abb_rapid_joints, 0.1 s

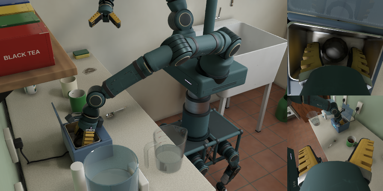R joints 7 8 -1 120 58 46 61, 510 -141 1219, 40 77 -49, 90 -43 5, 87. L joints 14 67 18 61 125 -38 25, 773 221 913, 39 0 -92, -1 -100 0, 66. Torso joints 167. Camera 964 1109 1687, -39 -74 -54, -88 47 -1
T_ROB_R: MoveAbsJ [7.2,7.7,-1.1,119.6,57.9,46.4,61.2], vmax, fine, tool0;
T_ROB_R: g_MoveTo 87.0;
T_ROB_L: MoveAbsJ [14.4,66.7,18.1,60.7,125.5,-37.7,24.6], vmax, fine, tool0;
T_ROB_L: g_MoveTo 65.8;
Set_torso [166.7];

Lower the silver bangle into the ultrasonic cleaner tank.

T_ROB_R: MoveAbsJ [7.2,7.6,-1.1,119.6,57.9,46.4,61.2], vmax, fine, tool0;
T_ROB_L: MoveAbsJ [13.7,63.6,17.0,64.1,125.4,-36.0,26.3], vmax, fine, tool0;
T_ROB_L: g_MoveTo 62.0;
